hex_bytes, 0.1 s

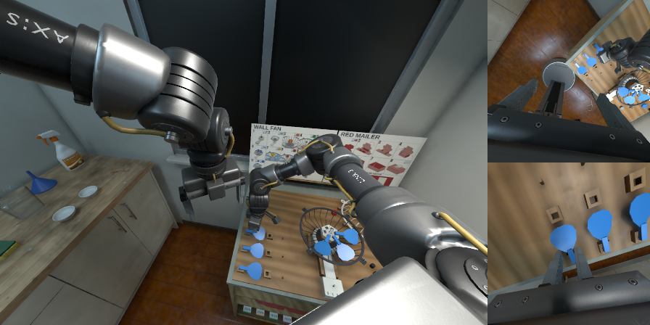R 57 705 396, 0 100 0, -32 0 -95, 22. L -66 335 245, 0 100 0, 93 0 37, 110. Base. Head -22 39. Camera 1637, 0 63 78, 100 0 0

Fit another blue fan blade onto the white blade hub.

7B280181A80780578FCD2800800800800800800000800800800800800
